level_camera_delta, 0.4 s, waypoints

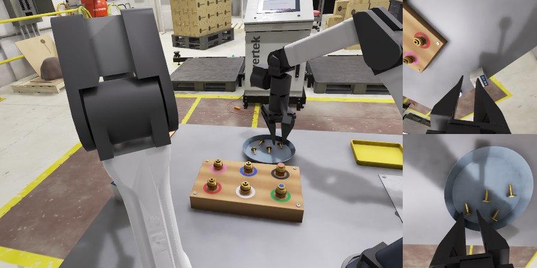R 208 447 689, -3 100 -1, -100 -3 -4, 28. L -155 329 454, -1 100 9, -94 2 -33, 28. Camera 467, -4 50 86, 100 8 0

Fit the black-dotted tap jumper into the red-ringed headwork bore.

R500501500500500500493 L500500500
